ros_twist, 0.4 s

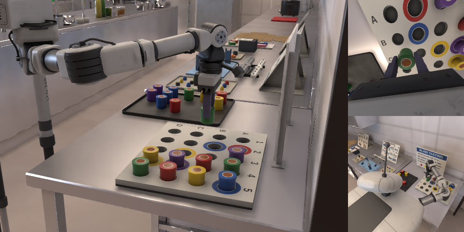R 775 62 107, -1 0 -100, 2 -100 0, 41. Base. Camera 1018 -999 487, -29 89 -34, 95 32 2

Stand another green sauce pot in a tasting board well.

twist: {linear: {x: 0.068, y: -0.215, z: -0.008}, angular: {x: 0.00, y: 0.00, z: 0.00}}
gripper: {position: 0.032}
cmd_vel: {linear: {x: 0.000, y: 0.000}, angular: {z: 0.000}}
